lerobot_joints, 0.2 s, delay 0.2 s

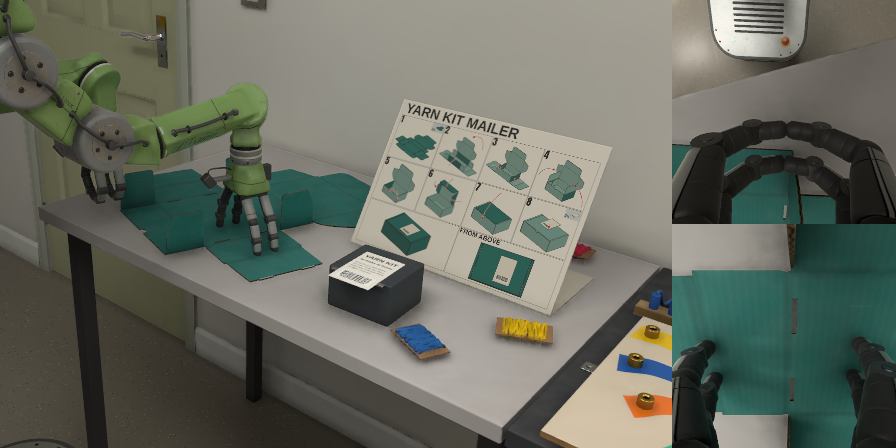R joints -11 10 22 64 140 118 61, 526 -107 14, 1 0 -100, -1 100 0, 126, tips 19 -75 146, 18 75 146, -18 74 146, -18 -75 146. L joints -15 -47 61 82 140 118 66, 330 130 35, 1 -1 -100, -1 100 -1, 0, tips 18 8 130, 18 -5 130, -18 -6 131, -18 7 131. Torso joints 769. Base. Camera -149 -1330 642, 54 74 -40, 82 -57 5
{"right_j1.pos": -11.4, "right_j2.pos": 10.0, "right_j3.pos": 22.0, "right_j4.pos": 64.2, "right_j5.pos": 140.2, "right_j6.pos": 118.2, "right_j7.pos": 60.9, "right_grip.pos": 100, "right_thumb_x.pos": 18.8, "right_thumb_y.pos": -74.9, "right_thumb_z.pos": 145.8, "right_index_x.pos": 18.4, "right_index_y.pos": 74.6, "right_index_z.pos": 146.3, "right_middle_x.pos": -18.4, "right_middle_y.pos": 74.2, "right_middle_z.pos": 146.5, "right_ring_x.pos": -18.4, "right_ring_y.pos": -74.9, "right_ring_z.pos": 146.3, "left_j1.pos": -14.8, "left_j2.pos": -47.1, "left_j3.pos": 61.4, "left_j4.pos": 82.0, "left_j5.pos": 140.2, "left_j6.pos": 118.4, "left_j7.pos": 65.6, "left_grip.pos": 0, "left_thumb_x.pos": 18.3, "left_thumb_y.pos": 8.0, "left_thumb_z.pos": 130.4, "left_index_x.pos": 18.4, "left_index_y.pos": -4.6, "left_index_z.pos": 130.4, "left_middle_x.pos": -18.4, "left_middle_y.pos": -5.5, "left_middle_z.pos": 131.1, "left_ring_x.pos": -18.4, "left_ring_y.pos": 6.6, "left_ring_z.pos": 130.9, "t1.pos": 769.3, "forward.pos": 0.0, "left.pos": 0.0, "turn_left.pos": 0.0}

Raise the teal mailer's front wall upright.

{"right_j1.pos": -11.3, "right_j2.pos": 10.5, "right_j3.pos": 20.1, "right_j4.pos": 63.2, "right_j5.pos": 141.8, "right_j6.pos": 115.2, "right_j7.pos": 62.5, "right_grip.pos": 94, "right_thumb_x.pos": 16.8, "right_thumb_y.pos": -71.0, "right_thumb_z.pos": 147.8, "right_index_x.pos": 18.4, "right_index_y.pos": 72.6, "right_index_z.pos": 147.3, "right_middle_x.pos": -18.4, "right_middle_y.pos": 74.4, "right_middle_z.pos": 146.8, "right_ring_x.pos": -18.4, "right_ring_y.pos": -69.9, "right_ring_z.pos": 148.3, "left_j1.pos": -10.9, "left_j2.pos": -43.5, "left_j3.pos": 63.2, "left_j4.pos": 77.6, "left_j5.pos": 138.9, "left_j6.pos": 120.9, "left_j7.pos": 58.8, "left_grip.pos": 0, "left_thumb_x.pos": 18.3, "left_thumb_y.pos": 6.8, "left_thumb_z.pos": 129.4, "left_index_x.pos": 18.4, "left_index_y.pos": -0.7, "left_index_z.pos": 128.3, "left_middle_x.pos": -18.4, "left_middle_y.pos": -2.5, "left_middle_z.pos": 129.1, "left_ring_x.pos": -18.4, "left_ring_y.pos": 3.6, "left_ring_z.pos": 128.9, "t1.pos": 768.1, "forward.pos": 0.0, "left.pos": 0.0, "turn_left.pos": 0.0}
